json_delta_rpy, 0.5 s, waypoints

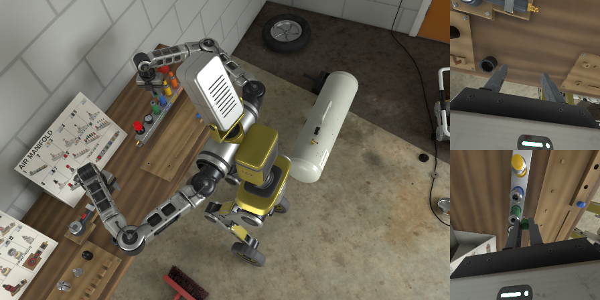R 503 -128 968, 0 0 -100, -93 -38 0, 16. L 399 375 958, 0 0 -100, 0 -100 0, 70. Base. Camera -395 591 2234, 32 -40 -86, -88 -46 -12

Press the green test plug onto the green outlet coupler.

{"right": {"position": {"x": 27.3, "y": 20.5, "z": -0.2}, "rotation": {"roll": -0.1, "pitch": -0.5, "yaw": 1.8}, "grip": 0.00}, "left": {"position": {"x": -0.1, "y": 0.1, "z": 0.0}, "rotation": {"roll": -0.1, "pitch": 0.0, "yaw": 0.0}}}
